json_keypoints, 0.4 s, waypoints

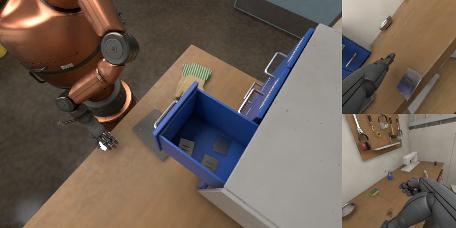R 540 -84 479, 41 72 -55, 86 -51 -2, 81, tips 13 -10 103, 18 89 104, 3 90 105, -11 90 102. L 432 117 23, 7 1 -100, -76 -64 -6, 25, tips 47 -87 62, 22 -120 81, 4 -129 86, -15 -122 82. Camera 699 405 793, -40 5 -92, 14 99 -1
{"right": {"points": [490.1, -170.9, 544.9, 496.4, -58.7, 479.3, 583.2, -109.6, 477.7], "thumb": [12.5, -10.3, 103.3], "index": [17.8, 89.0, 104.3], "middle": [3.3, 89.6, 105.3], "ring": [-10.6, 89.9, 102.2]}, "left": {"points": [424.1, 116.7, 143.1, 415.2, 103.1, 22.1, 449.3, 131.8, 24.6], "thumb": [46.8, -87.4, 62.3], "index": [22.0, -120.2, 81.3], "middle": [3.6, -129.0, 85.9], "ring": [-15.0, -121.9, 82.0]}}

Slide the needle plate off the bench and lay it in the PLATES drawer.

{"right": {"points": [490.1, -171.0, 544.5, 496.4, -58.9, 478.8, 583.2, -109.8, 477.3]}, "left": {"points": [453.3, 125.8, 158.5, 439.5, 106.8, 38.8, 465.3, 142.4, 38.3], "thumb": [46.8, -87.5, 62.4], "index": [22.0, -119.9, 81.9], "middle": [3.5, -128.4, 86.0], "ring": [-14.7, -121.7, 82.2]}}
